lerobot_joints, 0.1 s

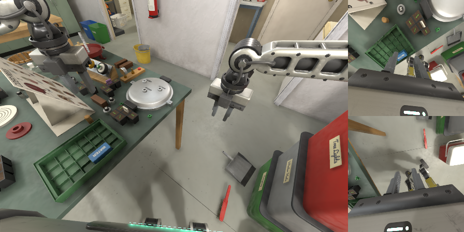R joints 96 38 -102 106 -88 81 -83, 422 -134 172, 0 0 -100, -49 -87 0, 31. L joints 100 66 -90 105 -84 98 -133, 419 320 261, 0 0 -100, 12 -99 0, 42. Torso joints 471. Base. Camera 116 6 519, 64 5 -77, 8 -100 0
{"right_j1.pos": 95.8, "right_j2.pos": 37.9, "right_j3.pos": -101.8, "right_j4.pos": 106.2, "right_j5.pos": -87.7, "right_j6.pos": 80.9, "right_j7.pos": -82.9, "right_grip.pos": 28, "left_j1.pos": 100.0, "left_j2.pos": 65.9, "left_j3.pos": -90.2, "left_j4.pos": 105.2, "left_j5.pos": -83.8, "left_j6.pos": 97.7, "left_j7.pos": -133.2, "left_grip.pos": 38, "t1.pos": 471.1, "forward.pos": 0.0, "left.pos": 0.0, "turn_left.pos": 0.0}

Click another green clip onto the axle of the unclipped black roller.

{"right_j1.pos": 95.8, "right_j2.pos": 37.8, "right_j3.pos": -101.8, "right_j4.pos": 106.3, "right_j5.pos": -87.8, "right_j6.pos": 80.9, "right_j7.pos": -82.8, "right_grip.pos": 28, "left_j1.pos": 100.0, "left_j2.pos": 66.0, "left_j3.pos": -90.2, "left_j4.pos": 105.1, "left_j5.pos": -83.8, "left_j6.pos": 97.7, "left_j7.pos": -133.3, "left_grip.pos": 38, "t1.pos": 471.1, "forward.pos": 29.6, "left.pos": 1.9, "turn_left.pos": 6.9}
